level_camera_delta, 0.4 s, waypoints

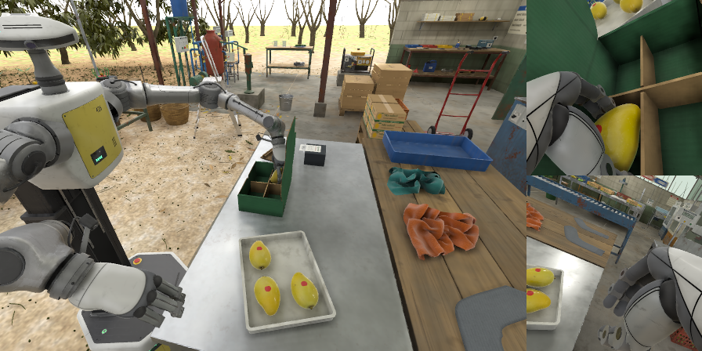R -178 437 241, 32 93 17, 92 -26 -29, 20, tips 16 32 134, 25 69 135, 7 68 135, -11 43 71. L 66 621 943, -1 100 0, -25 0 97, 66, tips 12 -9 134, 26 -93 135, 7 -90 135, -11 -47 60. Base. Camera 679, 0 55 84, 100 1 0

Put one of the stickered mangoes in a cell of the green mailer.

R500500500500500500499t500500500i500501500m500500500r500500500 L500528500499500499486t499499500i500500500m500501500r500500500 B500500500
